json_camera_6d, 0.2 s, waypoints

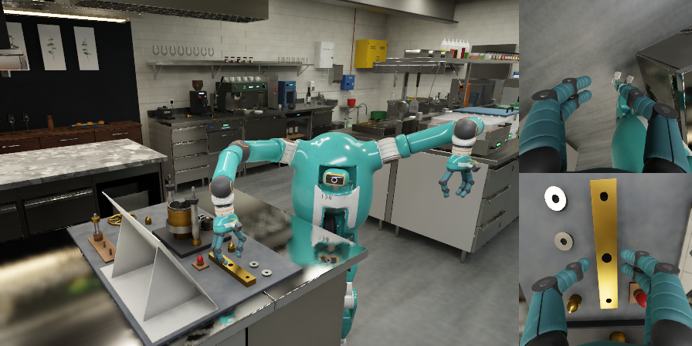R -94 274 1124, 11 98 17, -76 19 -62, 43, tips 0 -31 145, 12 29 146, -12 30 147. L 712 73 1254, 0 95 30, -98 6 -18, 40, tips 0 29 145, 12 -28 146, -12 -28 146. Base. Camera 658, 0 -95 -30
{"right": {"position": [-0.094, 0.274, 1.124], "rotation": [0.637, 0.060, -0.768, -0.762, 0.194, -0.617], "gripper": 0.043, "thumb": [0.000, -0.031, 0.145], "index": [0.012, 0.029, 0.146], "middle": [-0.012, 0.030, 0.147]}, "left": {"position": [0.712, 0.073, 1.254], "rotation": [0.191, 0.298, -0.935, -0.982, 0.058, -0.182], "gripper": 0.040, "thumb": [0.000, 0.029, 0.145], "index": [0.012, -0.028, 0.146], "middle": [-0.012, -0.028, 0.146]}, "base": [0.000, 0.000, 0.000]}

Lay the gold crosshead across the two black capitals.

{"right": {"position": [-0.095, 0.277, 1.124], "rotation": [0.638, 0.060, -0.768, -0.762, 0.194, -0.618], "gripper": 0.043, "thumb": [0.000, -0.031, 0.145], "index": [0.012, 0.029, 0.146], "middle": [-0.012, 0.030, 0.147]}, "left": {"position": [0.712, 0.073, 1.254], "rotation": [0.191, 0.298, -0.935, -0.982, 0.058, -0.182], "gripper": 0.040, "thumb": [0.000, 0.029, 0.145], "index": [0.012, -0.028, 0.146], "middle": [-0.012, -0.028, 0.146]}, "base": [0.000, 0.000, 0.000]}
